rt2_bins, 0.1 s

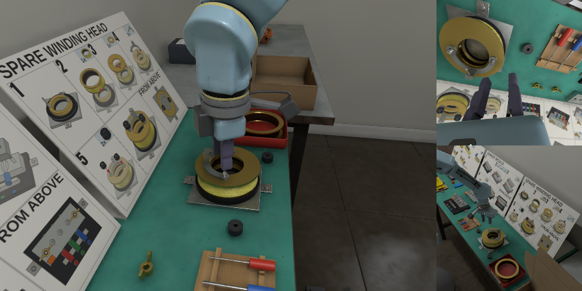R 418 -238 898, -1 0 -100, -46 89 0, 32. Camera 370 122 1171, 13 -82 -56, -99 -16 -1

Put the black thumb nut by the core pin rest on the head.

0 119 139 119 129 128 159 143
